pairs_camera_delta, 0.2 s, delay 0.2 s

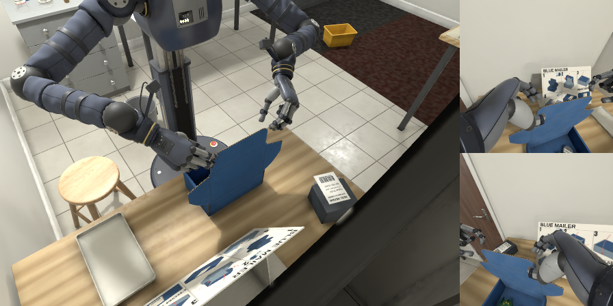R -59 1 745, 62 20 76, 59 53 -62, 32, tips 15 23 124, 24 70 125, 6 70 125, -10 40 66, -21 39 60. L 109 -89 828, -52 83 20, -59 -52 62, 32, tips 15 -24 124, 24 -70 125, 6 -71 125, -10 -40 66, -21 -39 59. Base. Camera 1665, 1 -65 -76

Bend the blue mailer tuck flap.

R: position x=+6 y=+2 z=+8 rotation rx=-0.1 ry=-0.1 rz=+0.0 grip=-1 thumb thumb_x=+0 thumb_y=+0 thumb_z=+0 index index_x=+0 index_y=+0 index_z=+0 middle middle_x=+0 middle_y=+0 middle_z=-1 ring ring_x=-1 ring_y=+0 ring_z=+0 little little_x=+0 little_y=+0 little_z=+0 | L: position x=-5 y=+8 z=+2 grip=+1 thumb thumb_x=+0 thumb_y=+0 thumb_z=+1 index index_x=+0 index_y=+0 index_z=+0 middle middle_x=+0 middle_y=+0 middle_z=+0 ring ring_x=+0 ring_y=+0 ring_z=+0 little little_x=+0 little_y=+0 little_z=+1 | base forward=+0 left=+0 turn_left=+0.0
